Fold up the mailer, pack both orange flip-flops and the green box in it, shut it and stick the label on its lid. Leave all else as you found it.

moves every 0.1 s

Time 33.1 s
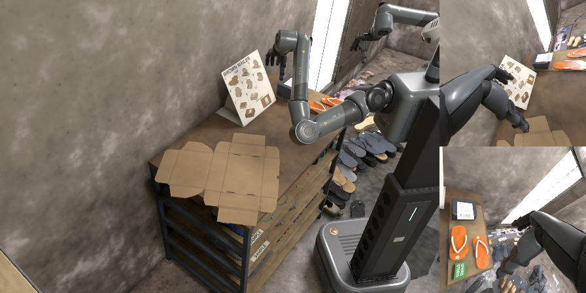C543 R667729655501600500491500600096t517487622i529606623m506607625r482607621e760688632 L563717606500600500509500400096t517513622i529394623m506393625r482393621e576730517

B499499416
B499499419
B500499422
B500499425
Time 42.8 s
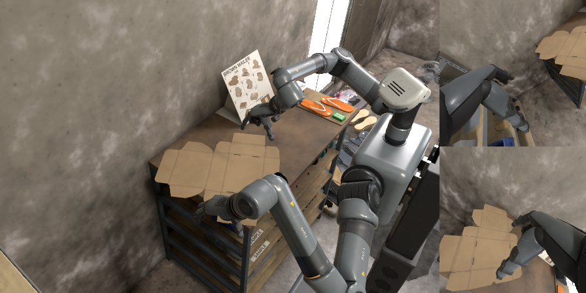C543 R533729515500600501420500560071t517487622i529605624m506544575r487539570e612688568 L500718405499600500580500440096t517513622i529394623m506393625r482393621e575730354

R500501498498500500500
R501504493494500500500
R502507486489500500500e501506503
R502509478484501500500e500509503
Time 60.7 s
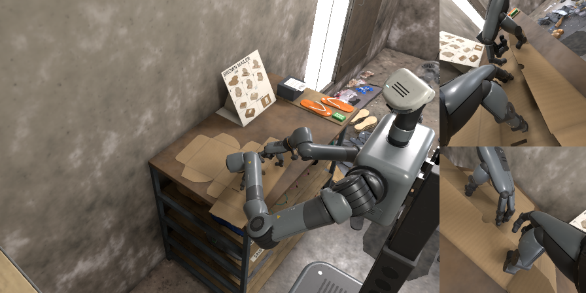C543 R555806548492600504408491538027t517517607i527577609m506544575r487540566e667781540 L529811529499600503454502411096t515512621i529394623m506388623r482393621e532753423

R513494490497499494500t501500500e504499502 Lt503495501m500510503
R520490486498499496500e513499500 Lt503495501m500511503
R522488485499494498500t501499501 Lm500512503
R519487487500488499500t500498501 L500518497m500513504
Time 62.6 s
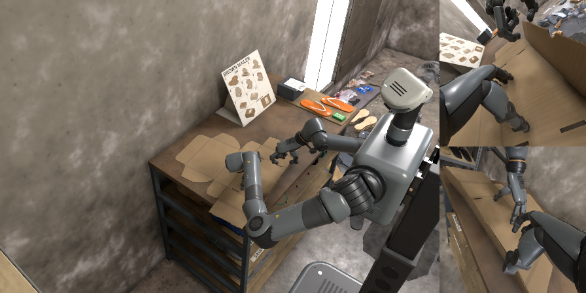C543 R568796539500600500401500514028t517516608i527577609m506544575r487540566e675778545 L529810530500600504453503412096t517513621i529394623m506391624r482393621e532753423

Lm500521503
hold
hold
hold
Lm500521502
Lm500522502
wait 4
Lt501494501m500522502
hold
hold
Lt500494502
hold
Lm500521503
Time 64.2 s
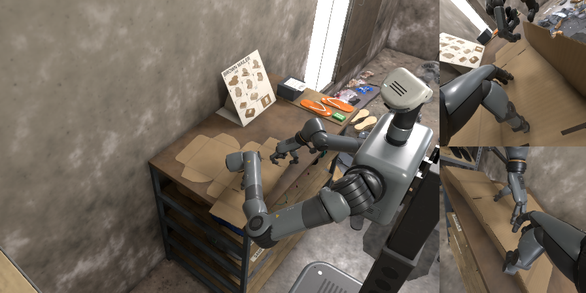C543 R568796539500600500401500514028t517516608i527577609m506544575r487540566e675778545 L530810531500600504453504412096t517514621i529394623m506394624r482393621e532753423

hold
Lt500494501
hold
hold
Lm500520503
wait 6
Lm500520502
hold
hold
hold
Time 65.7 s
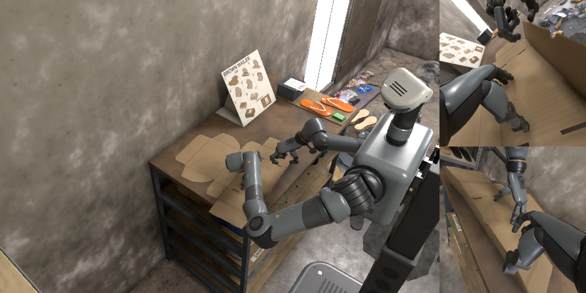C543 R568796539500600500401500514028t517516608i527577609m506544575r487540566e675778545 L530810530500600504453504412096t517513621i529394623m506393625r482393621e532753423

R508497511500491500500t500494506i500506506
R519492521500481500500t500490512i501511514
R526489527499476500500t500490513i501511514
R529488531499473500500
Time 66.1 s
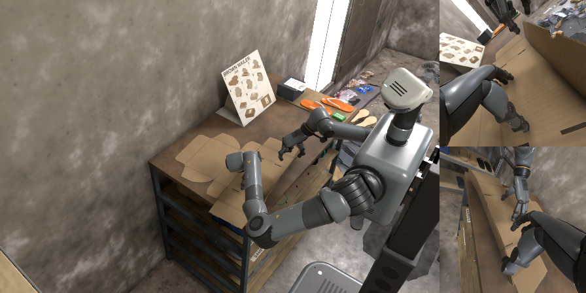C543 R578792548500600500401500485045t517506620i527589623m506544575r487540566e684771552 L530810530500600504453504412096t517513621i529394623m506393625r482393621e532753423

R530488532500472500500i500501502
R532491531500473499500t500500501e524474514 Lt500495501
R535501528499479499500t500499501 Lm500519502
R534513523499485500500
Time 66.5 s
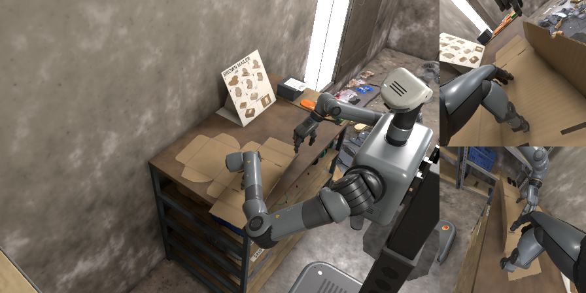C543 R593790560499600500412499452046t517504623i527589624m506544575r487540566e696759557 L530810530500600504453504412096t517513621i529394623m506393625r482393621e532753423

R522527513500495499500
R507536505500504499500
R496537503500509499500 Lm500518502
R489530506500512499500
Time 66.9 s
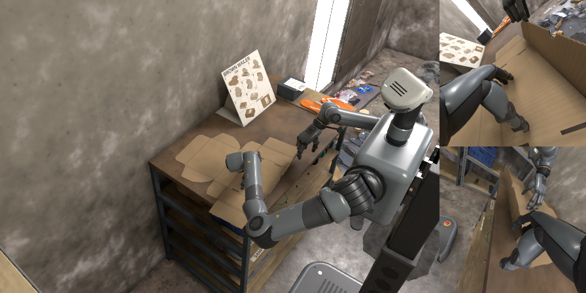C543 R597804563500600500410500457046t517504623i527589624m506544575r487540566e702760552 L530810530500600504453504412096t517512621i529394623m506394624r482393621e532753423

R478512511500513499500
R469499512500513499500
R461495505500514498500e470517505 L498520494t500496501m500518503
R459491495500514499500
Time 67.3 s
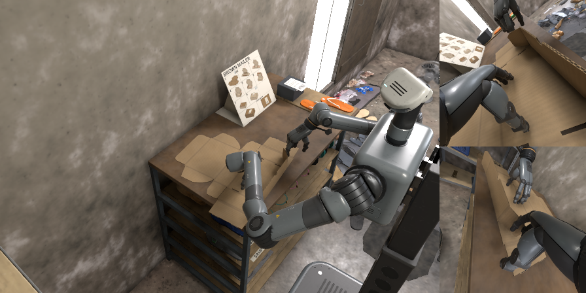C543 R584803565500600500403500477046t517504623i527588624m506544575r487540566e693766553 L530810530500600504453504412096t517513621i529394623m506394624r482393621e532753422

R465492483500513499500
R471496473500512499500
R479500466500512500500 Lm500517503
R488503463500512500500i500502500
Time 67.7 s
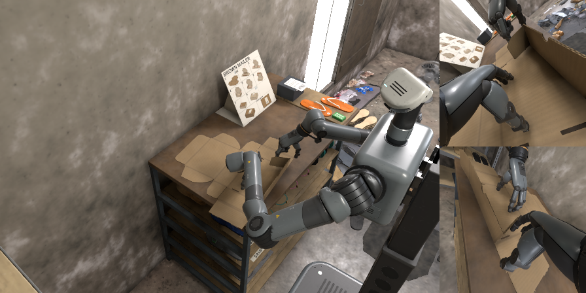C543 R573801553500600499400500495046t517504623i527588624m506544575r487540566e683773550 L530810530500600504454504412096t517512621i529394623m506393625r482393621e532753422

R497506466500510500500
R502507471500508500500 L498520494
R505508477500507500500
R504507484500505500500
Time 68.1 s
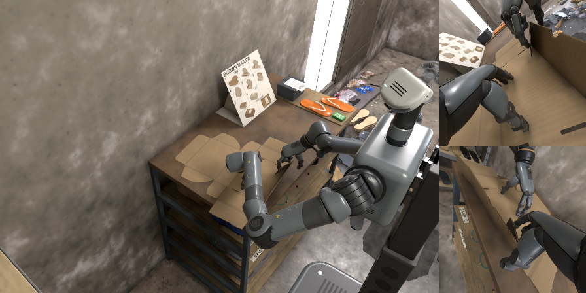C543 R575803541500600500400500507047t517504623i528590624m506544575r487540566e685777540 L530810530500600504454504412096t517512621i529394623m506393625r482393621e532753423

R501504492
R499502499
R498502501500500499500i500499500
Lm500516502
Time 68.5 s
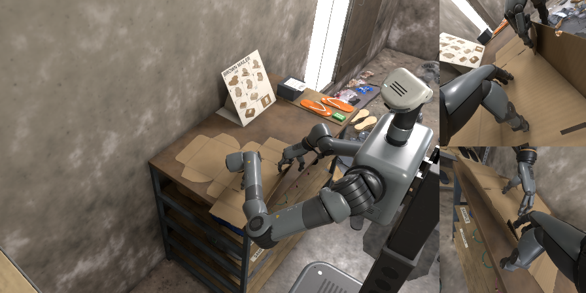C543 R576804539500600500400500509047t517504623i528590624m506544575r487540566e686778538 L530810530500600504453504412096t517512621i529394623m506393625r482393621e532753422

hold
hold
Ri500498500
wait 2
R492500513500496500500t500501497i500499500
R486498526500492500500t500506491
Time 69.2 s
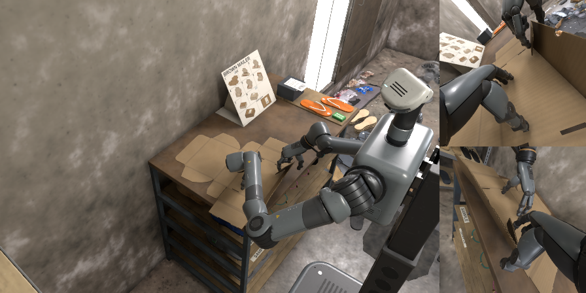C543 R574804542500600500400500505045t517505622i527589624m506544575r487540566e685777540 L530810530500600504453503412096t517512621i529394623m506393624r482393621e532753423

R486497534500489499500t500511485e488492525 Lt501496501
R490497538499487499500t500510495i499495499 Lm500515503
R495496541499484500500t500507503i499485495m500500498r500500498
R497495542500482500500t501512504i498476491m500500497r500500497
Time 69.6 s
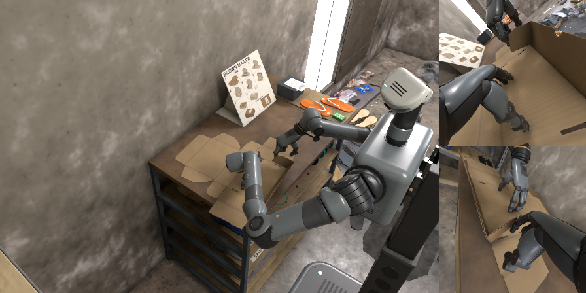C543 R572802559500600500401500483028t517516616i527578621m506544574r487540566e681772552 L530810530500600504453503412096t517512621i529394623m506393624r482393621e532753423

R493497541499479501500t500494499i500503497m500500501r500500501
R485500539498476502500t500494494i501507493m500500502r500500502
R475504535497475504500t500493494i501509494
R468508531496475505500t500500494
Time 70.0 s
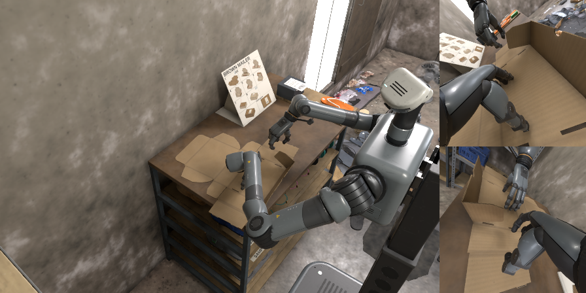C543 R565802575496600496414495449032t517513611i527580612m506544575r487540567e672764565 L530810530500600504453503412096t517512622i529394623m506393625r482393621e532753423

R464511528496475506500t500502497i500498497 Lm500514503
R463513527496476506500t500508499i499492499m500500498r500500498
R464516523497479504500t500501499i500498498m500499500r500499500
R467518518499483502500t500503499i500497499m500500499r500500499
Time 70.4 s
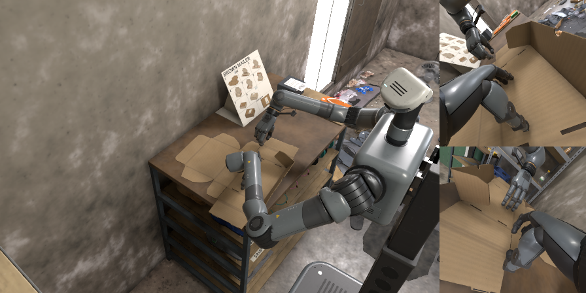C543 R549807585491599489437486423025t517518608i527575610m506543574r487540566e646758570 L530810530500600504453503412096t517512622i529394623m506393625r482393621e532753422

R471518513500488501500t500497499i500502499m500500501r500500501
R477515510500492500500
R487510506t500498500 L498519494m500514503
hold
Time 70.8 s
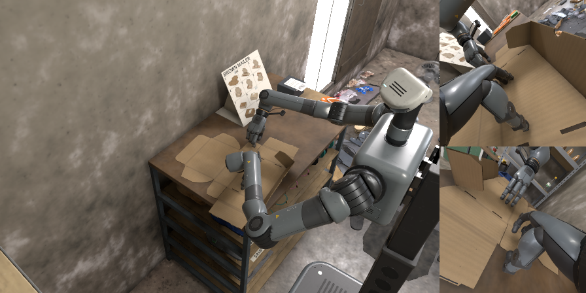C543 R542812587492599487446485417028t517516608i527576609m506544575r487540567e626750568 L529810530500600504453503412096t517511622i529394623m506393625r482393621e532753423

R499503502501500500500
hold
R498503502
hold
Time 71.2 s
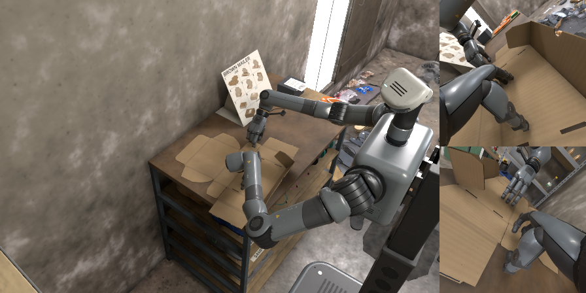C543 R542812588492599488446486417028t517516608i527576609m506544575r487540567e626750568 L529810530500600504453503412096t517511622i529394623m506393625r482393621e532753422

R498502501
hold
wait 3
R498503501
hold
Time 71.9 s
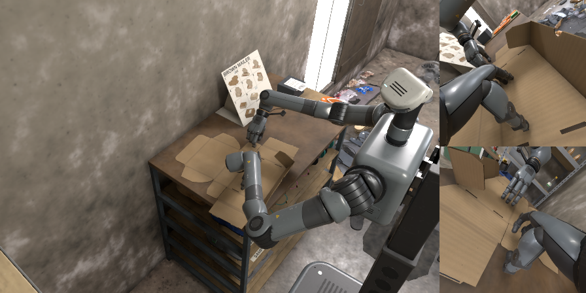C543 R542812588492599488446486417028t517516608i527576609m506544575r487540567e627751568 L529810530500600504453503412096t517511622i529394623m506393625r482393621e532753422

hold
Lm500514502
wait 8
Lm500514503
R498503501
R497506501
R497508501
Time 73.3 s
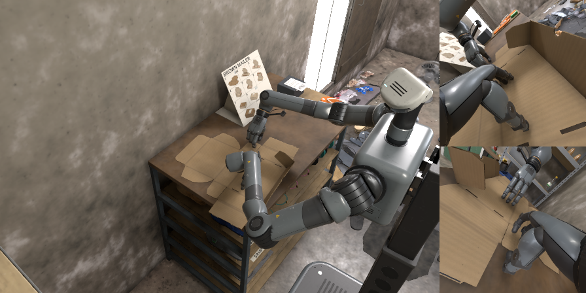C543 R542813588492599488446486417028t517516608i527576609m506544575r487540567e626751567 L529810530500600504453503412096t517511622i529394623m506393624r482393621e532753423

R497507501
R497506500
R496505499
R496505498
